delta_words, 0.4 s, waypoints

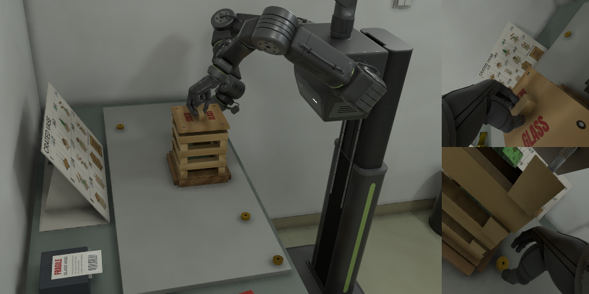R -17 880 1478, 0 100 0, -97 0 -25, 41, tips 12 13 104, 20 67 105, 5 66 105, -8 34 55, -18 33 50. L -31 715 1348, 4 97 -23, 97 1 23, 13, tips 12 -25 104, 19 -51 105, 5 -51 105, -9 -36 47, -18 -35 42. Base. Camera 1788, 3 53 85, 100 -5 0

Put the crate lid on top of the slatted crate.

R down 36 away 1 open 1t500500500i500500500m500500500r500500500l500500500 L left 1 down 14 away 1 close 13t500483495i499509496m500508496r500500500l500500500 B500500500
